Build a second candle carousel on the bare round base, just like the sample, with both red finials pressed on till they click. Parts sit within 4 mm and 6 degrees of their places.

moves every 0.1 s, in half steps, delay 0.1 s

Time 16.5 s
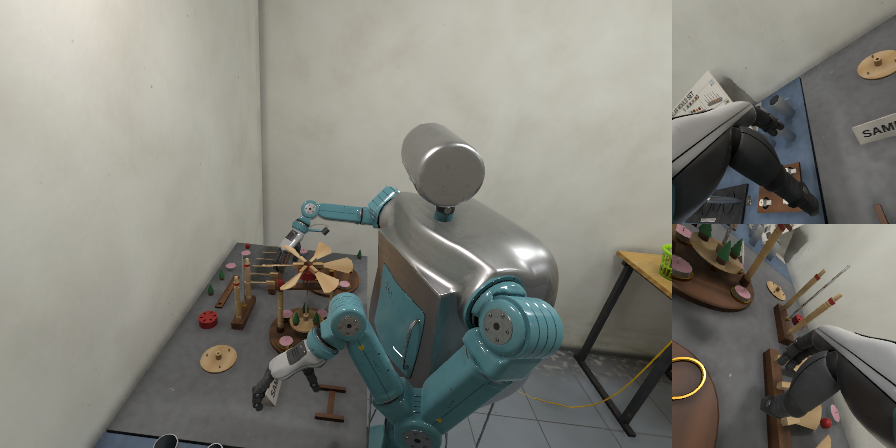C526 R470676522492600496439492421052t515514625i521580626m505581626e556629539 L488655373500600500595500531096t515512623i521394624m504394625e555662367

R520506602
R520508602503498495500
R521510600504496493500
R521512600504496493500
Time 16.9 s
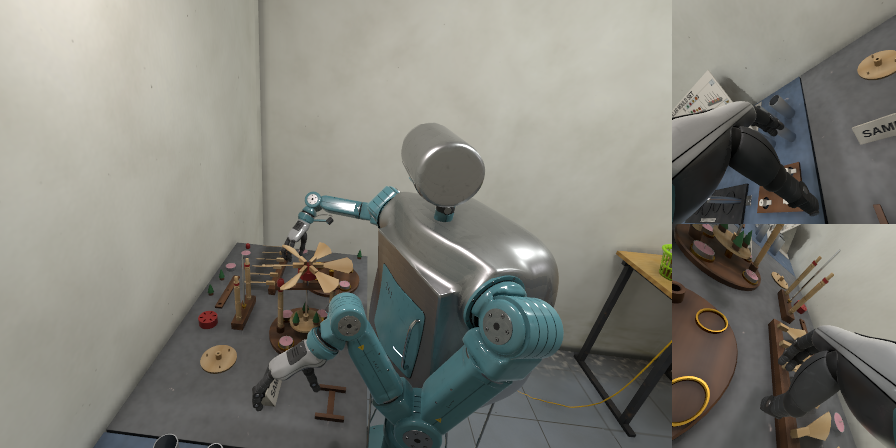C526 R475677547495600497441495420052t515514625i521580626m505581626e553626541 L488655373500600500595500531096t515512623i521394624m504394625e555662367

R519514599503498495500
R519516596506498494500
R515516582506498494500
R512514564503498495500
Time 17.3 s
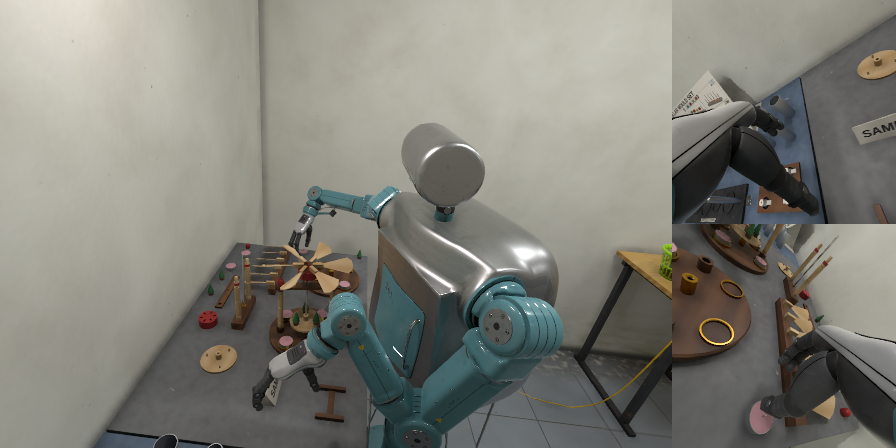C526 R479680567498600499442498418052t515514625i521580626m505581626e542621543 L488655373500600500595500531096t515512623i521394624m504394625e555662367

R506508538
hold
hold
R500500500503500499500
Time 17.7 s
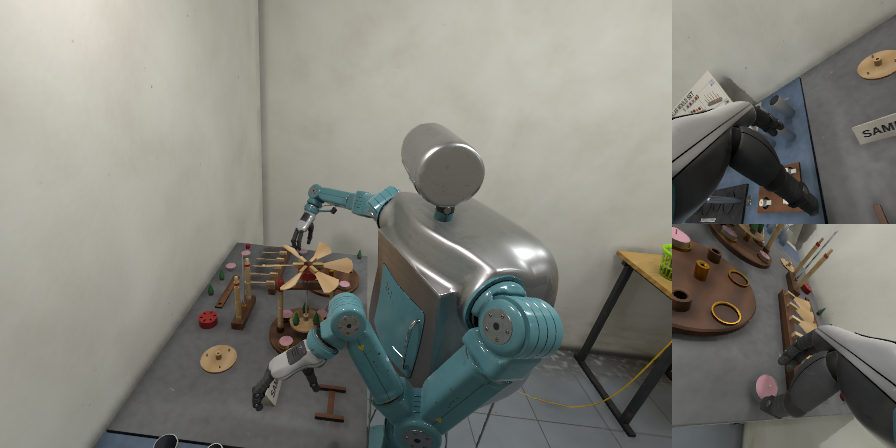C526 R480681572500600499443499418052t515514625i521580626m505581626e537620544 L488655373500600500595500531096t515512623i521394624m504394625e555662367

hold
hold
R500516500
R500530500501500498500
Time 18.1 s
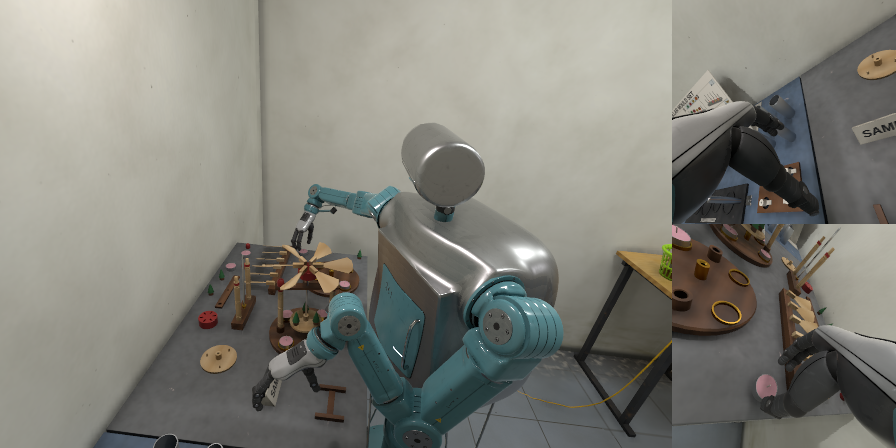C526 R480681572500600500443500418052t515514625i521580626m505581626e538620544 L488655373500600500595500531096t515512623i521394624m504394625e555662367

R497536501
R497532501
R500520500
hold
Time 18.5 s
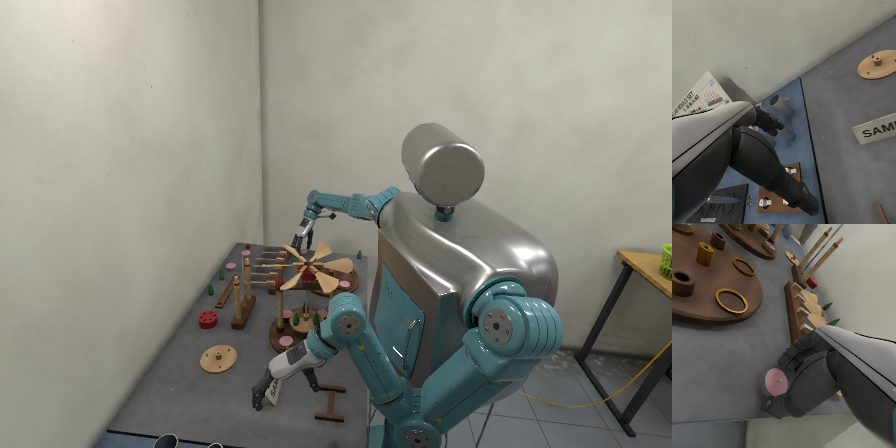C526 R480688572500600501443501418052t515514625i521580626m505581626e534622542 L488655373500600500595500531096t515512623i521394624m504394625e555662367

hold
hold
Rt500503500i500497500m499497500
Rt500505500i500495500m499494500
Rt500505500i500495500
